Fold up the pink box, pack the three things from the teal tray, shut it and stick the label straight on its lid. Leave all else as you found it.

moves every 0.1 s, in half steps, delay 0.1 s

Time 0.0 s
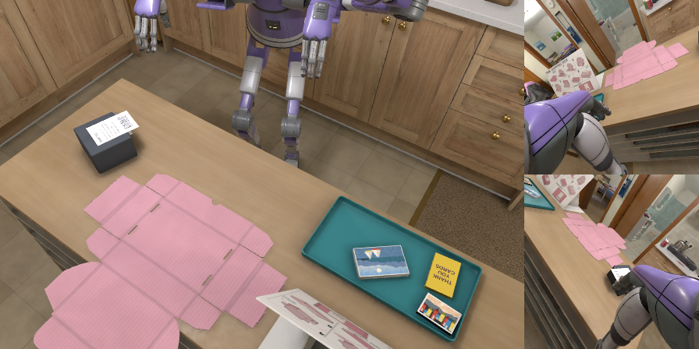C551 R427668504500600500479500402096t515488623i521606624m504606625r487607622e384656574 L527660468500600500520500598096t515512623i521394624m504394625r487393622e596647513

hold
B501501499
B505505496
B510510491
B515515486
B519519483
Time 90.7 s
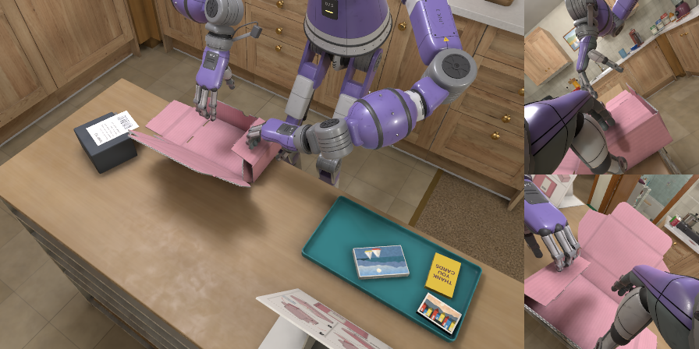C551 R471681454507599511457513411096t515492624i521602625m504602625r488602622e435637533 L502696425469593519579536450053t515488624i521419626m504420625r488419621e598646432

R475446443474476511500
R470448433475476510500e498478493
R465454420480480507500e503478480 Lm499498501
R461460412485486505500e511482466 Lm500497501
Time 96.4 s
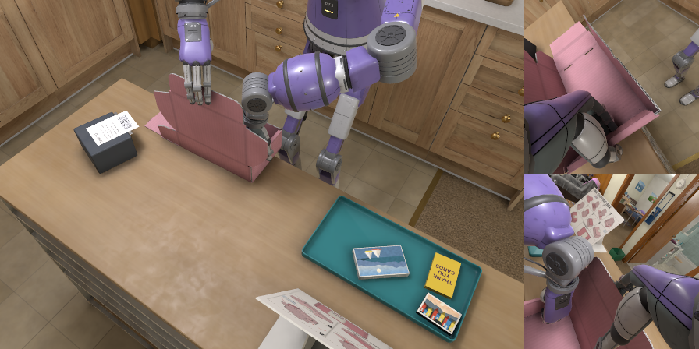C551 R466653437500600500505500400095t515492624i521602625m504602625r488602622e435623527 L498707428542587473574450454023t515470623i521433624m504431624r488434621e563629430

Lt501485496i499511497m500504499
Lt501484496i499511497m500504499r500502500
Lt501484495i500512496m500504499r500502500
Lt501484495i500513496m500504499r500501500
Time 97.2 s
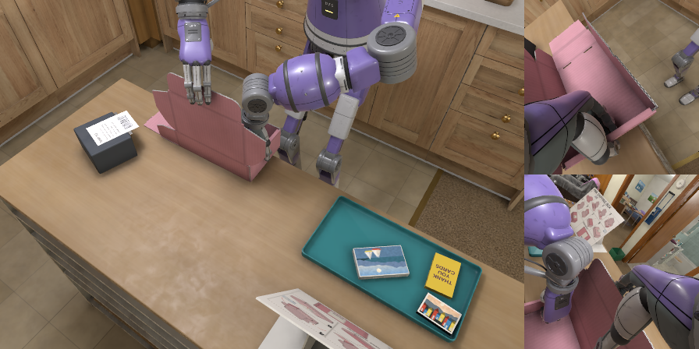C551 R466653437500600500505500400095t515492624i521602625m504602625r488602622e435623528 L499707428542587474574450454010t515463621i521438624m504436623r488438621e564629430

L500494500512500520500t500498499i500502499m500500499
L499496502511500517500t500501500i500501500
L497502503503500503500t500502500i500499500m500499500r500499500
L495508502495500492500t500500499i500501500r500500499
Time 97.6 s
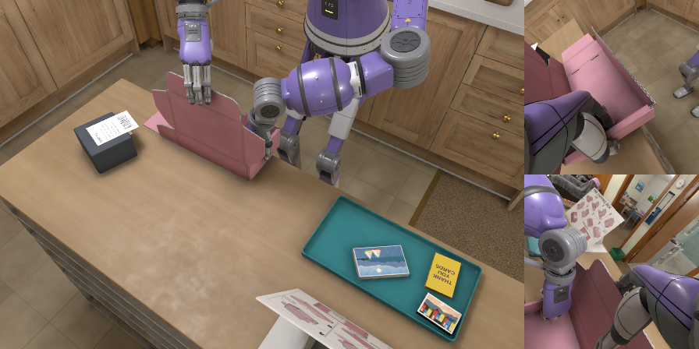C551 R466653436500600500505500400095t515492624i521602625m504602625r488602622e435623528 L498707428531593481579464451010t515462622i521438624m504437623r488438621e571631429

L495508502492500486500t500500499i500500499m500499500r500499500
L497506503494500489500t500504500i500495500m500495501r500495500
L500504500496500494500t500505500i500493500r500494501
L500502500497500497500t500508503i500495501m500501502r500502501
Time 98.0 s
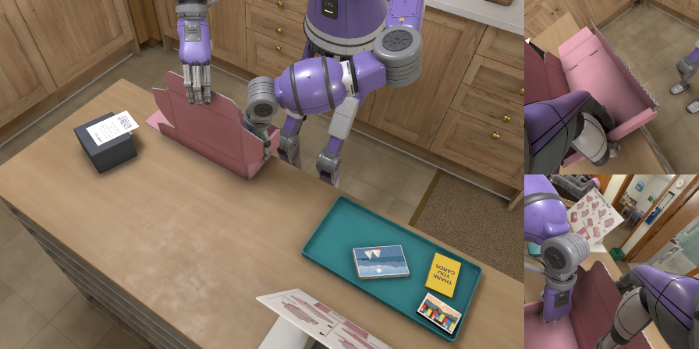C551 R466653437500600500505500400095t515492624i521602625m504602625r488602622e435623528 L498708429537590478577457452014t515465621i521436624m504435623r488436620e566631430

L503500499496500494500t500507503i500497501m500502502r500503501
L503498497495500492500t500505502i500497501m500503501r500504501
L505498498495500492500m500505500r500505500
L505500498496500494500m500506500r500505500
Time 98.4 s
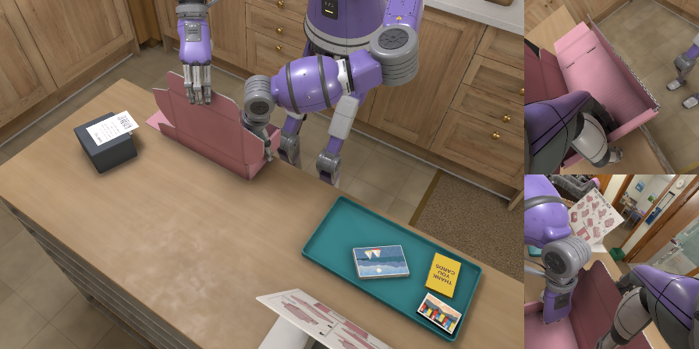C551 R466653437500600500505500400095t515492624i521602625m504602625r488602622e435623527 L498708428541588475575452454026t515474624i521430625m504434626r488436622e565630430

L505500498m500506500r500506500
L503500497499500497500t500496499i500502499m500501499r500499500
Lt502481495i500510498m500503498
Lt503468488i500517495m501507496
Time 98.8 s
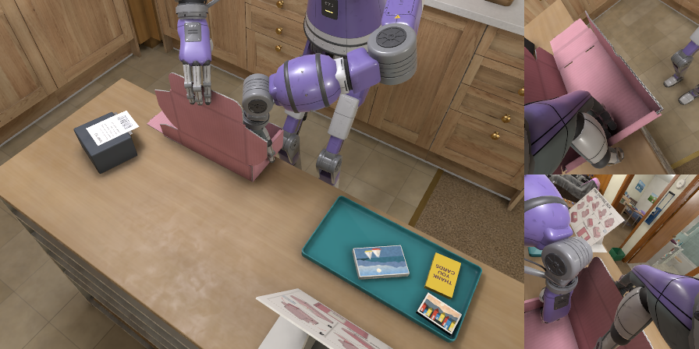C551 R466653437500600500505500400095t515492624i521602625m504602625r488602622e435623527 L499708428543586473573449455025t515474624i521429625m504439626r487441622e564630431

Lt504467486i499518494m501512494r500503499
L500500500500500500500t502476490i499512496m501516493r501508497
L500502500t502477490m500517493r501510496
hold
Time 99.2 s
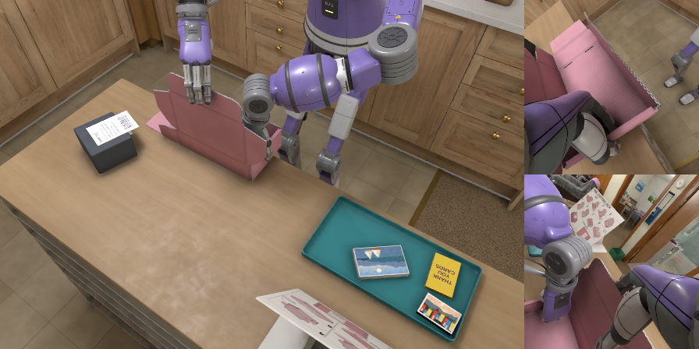C551 R466653437500600500505500400095t515492624i521602625m504602625r488602622e435623527 L499707428542587474574450454009t516462621i520439623m504436625r487439622e564630430

Ri500501500 Li500511496
R497494497 Lt502481493i500509497m501512495r501507497
R491476486 Lt501487496i500505499m501510496
R488460482498502499500t500504500i500499500m500496500r500497500 Lt500492498i500503500m500509497r501506498
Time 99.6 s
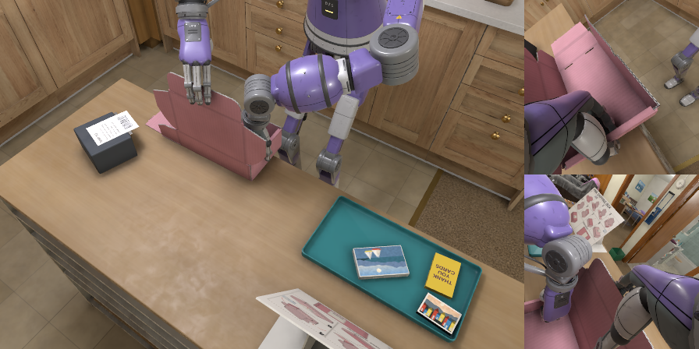C551 R466652436500600500505500400096t515492624i521603625m504602625r488602622e435622527 L499707428541587474574451453009t516463621i521439623m504437625r488440621e565630430

R494450504496508500500t500510500m500490500r500491500 Lt499494499i500501500r500505498
R502456533491514501500t500512500m500488500r500489500 Lt499496499i500501500m500510496r500504498
R510474562484520502500t500510500m500489500r500489500 Lt500496499i500499500r500504499
R515494577482524502500t500503500i500493501m500499500r500496500 L503502499t500496499m501509496r500503499
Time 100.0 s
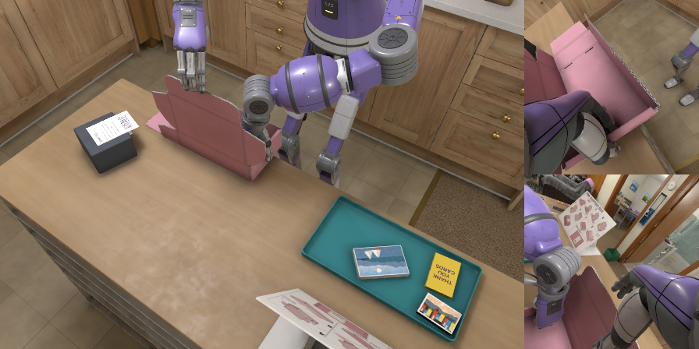C551 R465644437500600497500497400081t515501625i521602625m504593625r488594622e434619528 L499708428542587474574451453012t515465622i521439624m504437626r488440621e564630430

R518504580482524502500t500501500i500495500m500499500r500500499 L506502496497500497500t500496499
R525512570483524500500t500502500i500494500m500498500r500498500 L508500490499502497500t500496500m501508497
R547538540487522501500i500492500 L511500489499504497500t499496500
R565562510490522503500t500501500i500499500m500499500 L511500489t499495499i500501500m500509497
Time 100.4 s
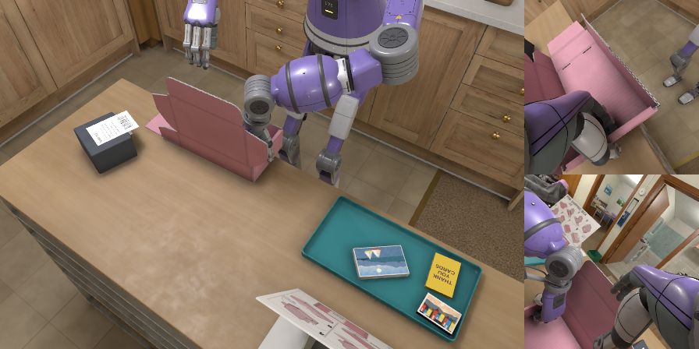C551 R468643452497599483483483403072t515505625i521596625m504589625r488589621e430621542 L500708427542587473573450453014t515467623i521438624m504438625r487441621e565630430

R573576494497520503500t500506500i500498500m500498500e524536432 L511502487499502497500
R576580491501522503500t499500500i500498500m500499500e533538416 L511502487498502499500r500501500
R576578493500524506500i500496500e545544406 L511502489498504499500
R569572494496524509500t500498500i500496500e554548411 L510502491
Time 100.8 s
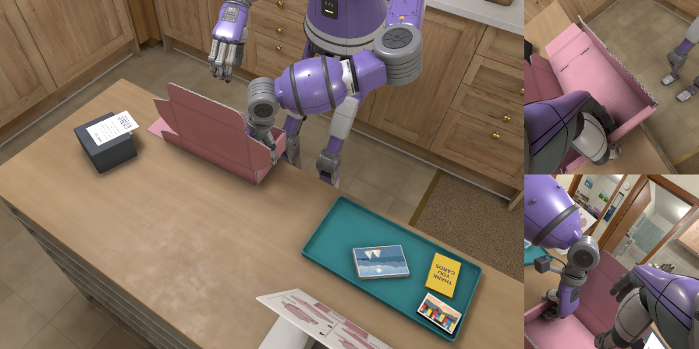C551 R482658453492598480468479408065t515509625i521591626m504587625r488587622e434629531 L502708424542586472572450452015t515468623i521438624m504438626r487442621e567630430

R556560494488518508500t500501500i500501500e547546434 L511500489499504497500
R541546494482510508500t500507500i500499500m500498500e536540462 L510500491
R533540498479506509500t500499500i500498500m501500500
R531538497479506509500m500501500 L501500498
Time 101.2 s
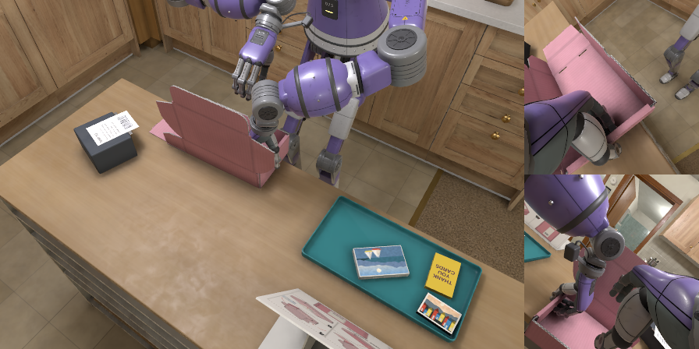C551 R494670452483595474458470415063t515509625i521589626m504586625r488587622e444638517 L504708422541587471570450450014t515468623i521438624m504438626r487442621e569630429

R530540494482506508500t500496500m500501500
R528536494482506508500
R526534495482506508500
R528540494479508509500e540532475
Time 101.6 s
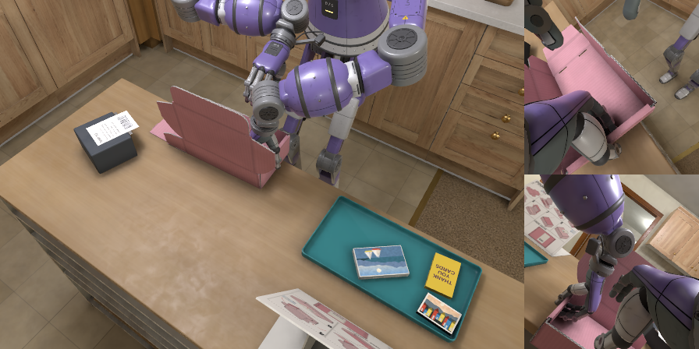C551 R500678450476589462457455422064t515507625i521587626m504587625r488587622e450646513 L504708422541586471570450450014t515468623i521438624m504438626r487442621e569630429

R538552491476510512500e559552476
R547564484475512514500e578580487
R552570471478512513500e587596502
R544560459484510509500e579584513
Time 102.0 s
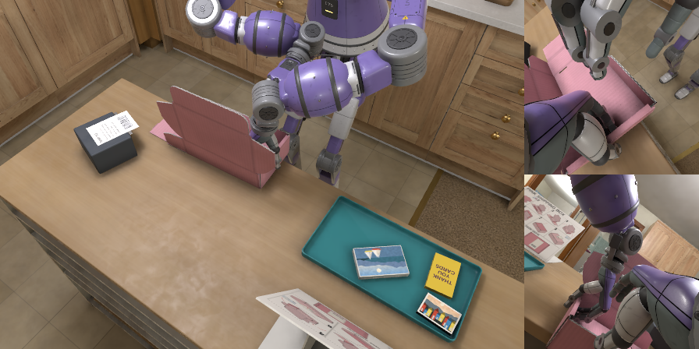C551 R507688448466580450456440434064t515507625i521587626m504587625r488587622e462658508 L504708422541586471570450450014t515468623i521438624m504439626r487442621e569630429

R531546458492504505500e561562515
R517526468e535534514
R505514481
hold
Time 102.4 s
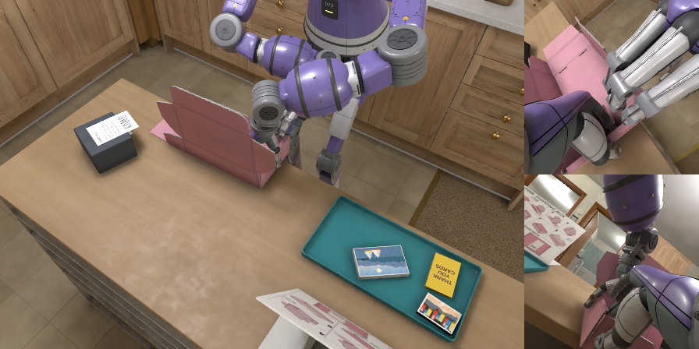C551 R514698440460574446456433440064t515507625i521587626m504587625r488587622e475671511 L504708422541586471570450450014t515468623i521438624m504438626r487442621e569630429

hold
hold
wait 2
L502500501
L504500501
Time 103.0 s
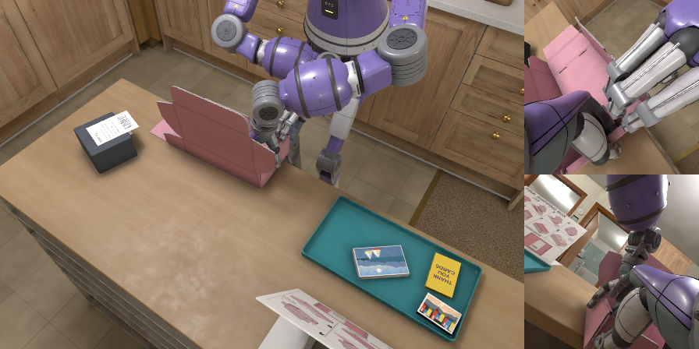C551 R514698439460574446456433440064t515507625i521587626m504587625r488587622e476671511 L504708422541586471570450450014t515468623i521438624m504439626r487442621e569630429

hold
hold
R496504505500490500500e485506518 L500502500
R493510508500482500500e471512536
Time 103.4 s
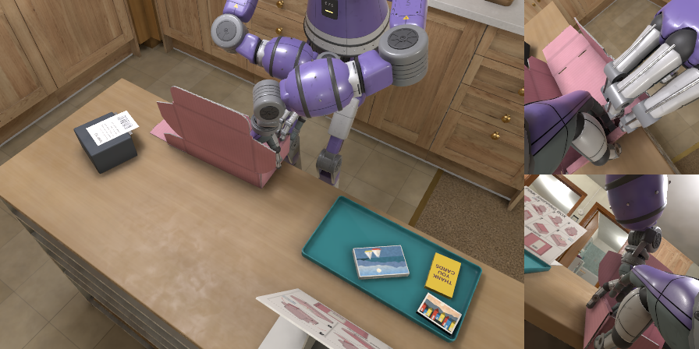C551 R514698439460574446456433440064t515507625i521587626m504587625r488587622e476671511 L505708422541586471570450450014t515468623i521438624m504439626r487442621e569630429

R493516506500484500500e478516534
R497516501e496516522
R500518500e506516517 L500500500
R500518500e509514516
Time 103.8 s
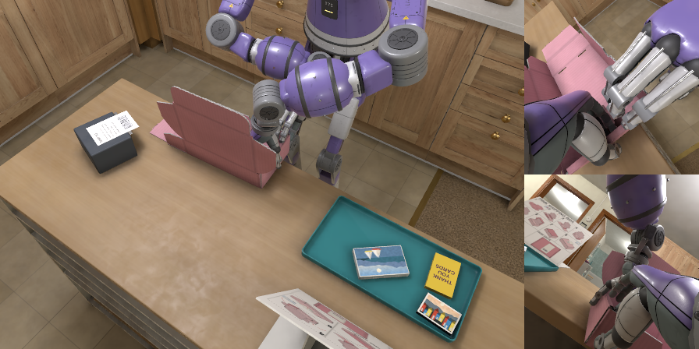C551 R513701440466574443462433436064t515507625i521587626m504587625r488587622e472674517 L505708423541586471570450450015t515468623i521438624m504439626r487442621e569630429

R498518499 Lt501494499i500502499
R498520499i500498500
R496520499i500495500
R494522498i500493501
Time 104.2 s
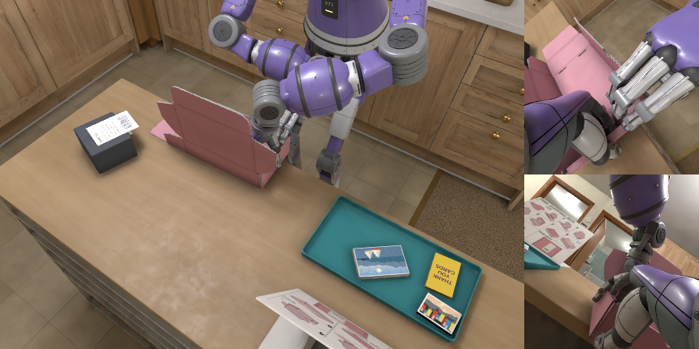C551 R514703440466573441462432437067t515507625i521592625m504587625r488587622e473676520 L505708422541586471570450450015t515468623i521438624m503438626r487442621e569630429

R492522499i500490501
R490522498i500488501
R491522496i500485501
R491520496i499483501
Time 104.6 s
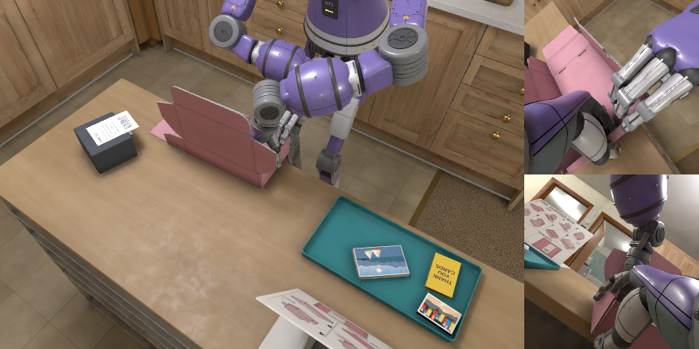C551 R513704440466572440463431438069t515507625i522595624m504587625r488587622e473677520 L505708422541586471571450450015t515468623i521438624m503438626r487442621e569630429

Ri499482502
Ri498480502
Ri498479501 L499500502503492503500
Ri498477501 L500498504507484509500t500496499i500501500m501506497
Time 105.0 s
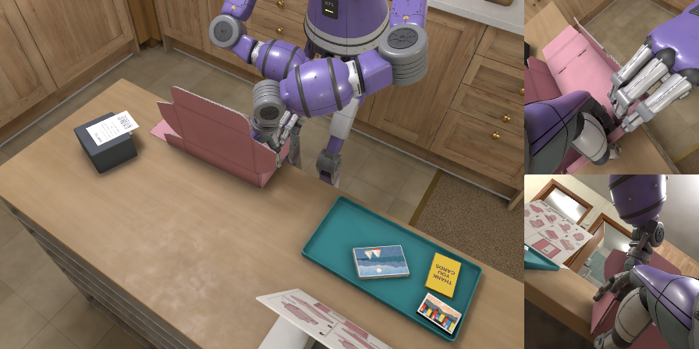C551 R513704440466572439463430439069t515507625i522595625m504587625r488587622e473677520 L505708423541587471571450450014t515468623i521438623m503438626r487442621e569630429

Ri498476500 L500496504508486512500t500499500m500502499
Ri499475500 L499492502509494514500t501501500i500499500m500498501
Ri499474500 L498482499512500520500t501502500i500498500m500497501r500499500e534494494
Ri499473500 L499470497513500522500t501500500i500499500m500499500r500499500
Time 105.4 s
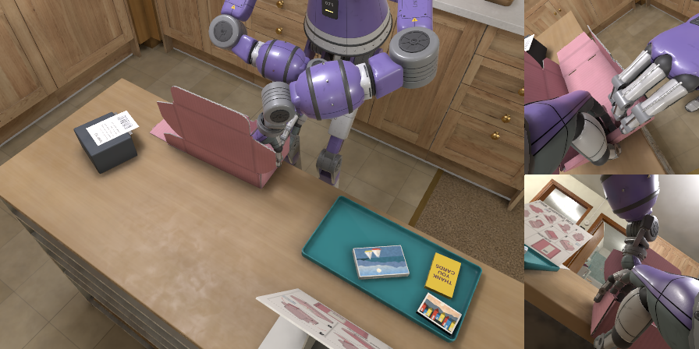C551 R513704439465572439463430439068t515507625i521593625m504587625r488587622e473677520 L505707424534592480579461452014t514468623i521438623m504439626r487442621e574631428

Ri499472499 L502454494513500522500t500501500i500499500m500499500
Ri499471499 L501446496512500520500t500504501i500495501m500494500r500492500
Ri498470499 L502442494514500520500t500508501i500490502m500490500r500489501
Ri498470498 L502450494514500520500i500492502m500492500r500490501
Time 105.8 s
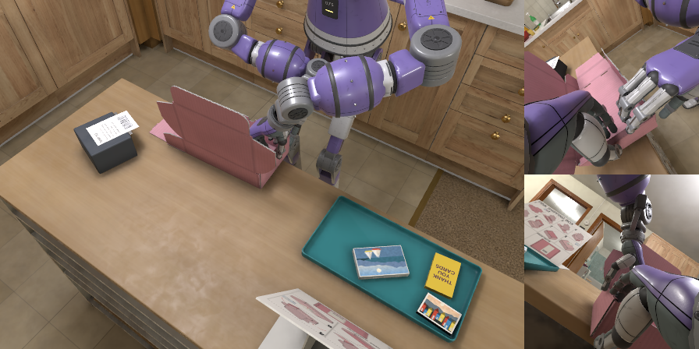C551 R513704439465571439463430439067t515507625i522592625m504587625r488587622e473677520 L504697424519598488584478450021t515471624i521434624m504434626r487437621e583629427

Ri498469498 L502468494509500514500i500497501r500494500
Ri499468497 Lt500503500
Lr500499500
Ri499467497
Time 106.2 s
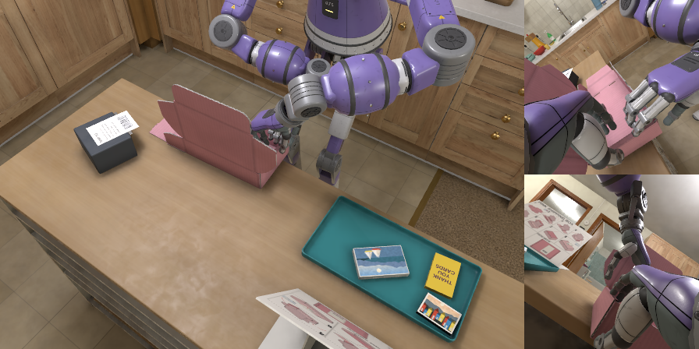C551 R513704439465571439463430439067t515507625i521591625m504587625r488587622e473677520 L505691423510599494585488449033t515477624i521429626m504428626r487429621e589628427

Ri499467496
Ri499467496
Ri499467496
Ri499467496 L496502499
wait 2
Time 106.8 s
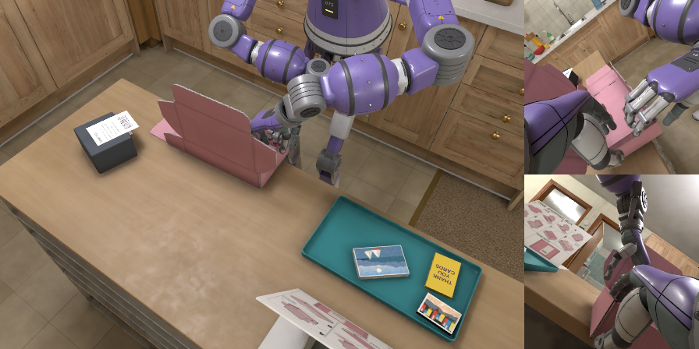C551 R513703439465571439463430439066t515507625i521589625m504587625r488587622e473676520 L504692424510599494585488449034t515478624i521429626m504428626r487428621e589629427

hold
R498516506t500496500i499471498m500504500r500504500
R500504511
R502490511t500496500i499473498m500504500r500504500
R497482514508500497500t500502500i499486499m500497500r500497500
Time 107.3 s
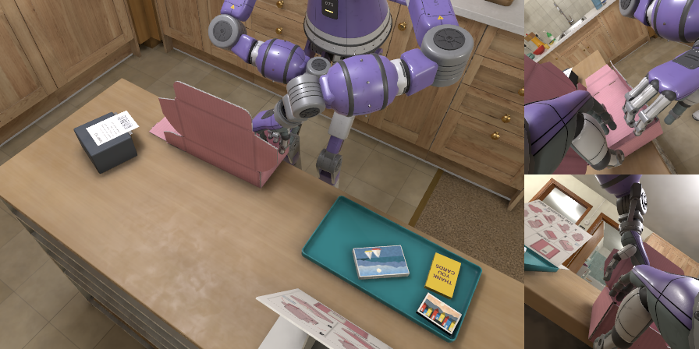C551 R513702440465572440463431438068t515504625i521586626m504589625r488590622e473676520 L504692423510599494585488449034t515478624i521429626m504428626r487428621e588629427

R474478522510490491500t500504500i500502500m500495500e449478517
R452476529511478487500i500512500r500496500e410462538
R445474530511474487500t500499500i500510500m499500500e403454550
R450478530509476488500t500502500m500499500e415454553 L500502500
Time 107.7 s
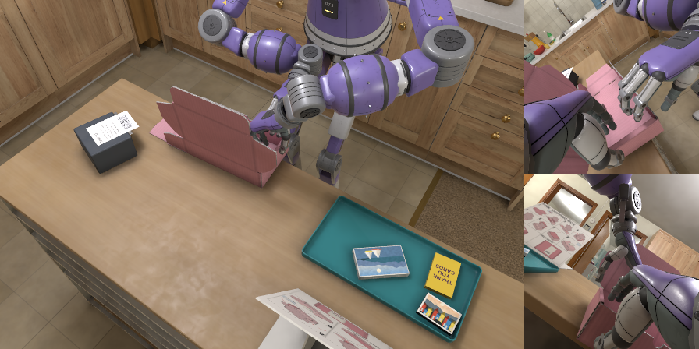C551 R509698444473577442465436432062t515506625i521581626m504586625r488587622e463673524 L504692423510599494585488449034t515478624i521429626m504428626r487428621e589629427

R455478528508480490500i500501500e426452553
R456480526508482490500e436450555
R454480525508480490500e436444559
R454482525508480490500e442442561
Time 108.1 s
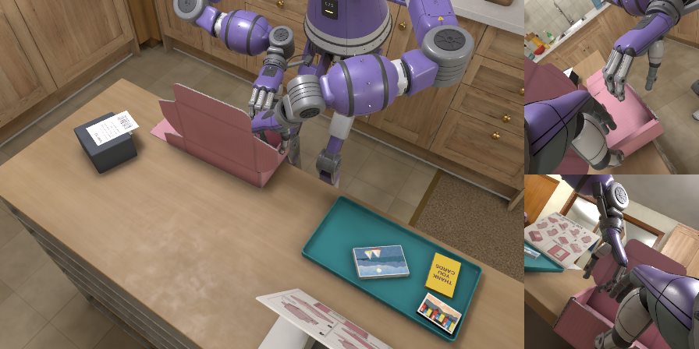C551 R500693450488582444472443423062t515508625i521586626m504585625r488587622e447662535 L504692423510599494585488449034t515478624i521429626m504428626r487428621e589629427

R452480524507480492500e447438565
R452480524507480492500
R452484524507478494500
R451486522507476494500
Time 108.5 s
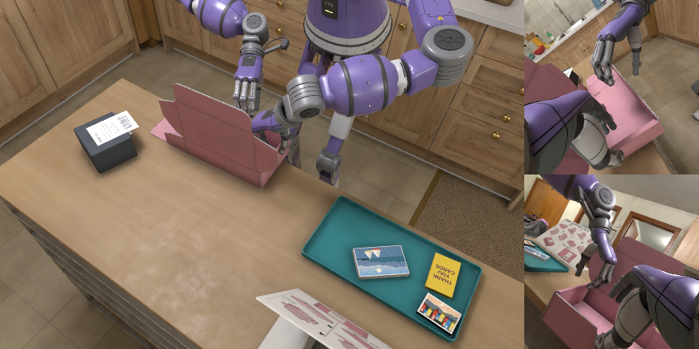C551 R490689455501585447480449416062t515508625i521586626m504585625r488587622e436650548 L504692423510599494585488449034t515478624i521429626m504428626r487428621e589629427

R450488519507474494500
R450490519506474496500
R453492516505474498500
R454494512503474497500
